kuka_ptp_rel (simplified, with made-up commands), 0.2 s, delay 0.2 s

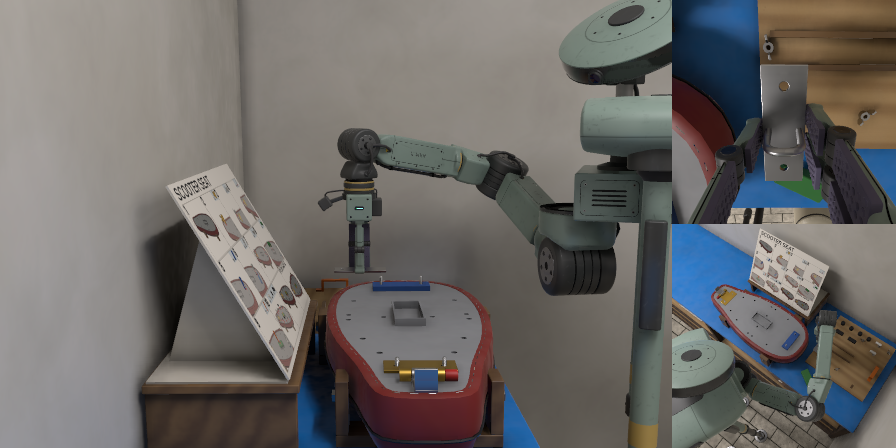R joints 63 110 -71 107 -65 101 29, 659 -32 144, 1 -1 -100, 36 -93 1, 35. Torso joints 556. Base. Camera 134 1350 451, 38 -91 -15, -92 -38 -2

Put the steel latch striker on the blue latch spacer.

PTP_REL {A1 -0.09, A2 2.02, A3 3.40, A4 4.99, A5 4.26, A6 -1.19, A7 6.37}
GRIP(23.0)
